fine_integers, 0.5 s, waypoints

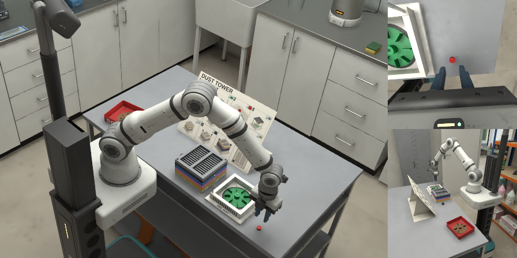R 314 -508 929, 0 0 -100, 1 -100 0, 29. Base. Camera -716 -1026 2283, 58 50 -65, 68 -73 6
31416,-50838,92892,31415,108,4,2905,0,0,0

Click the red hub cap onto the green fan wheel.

31457,-50746,88163,31405,107,16,2904,-3,2,-3
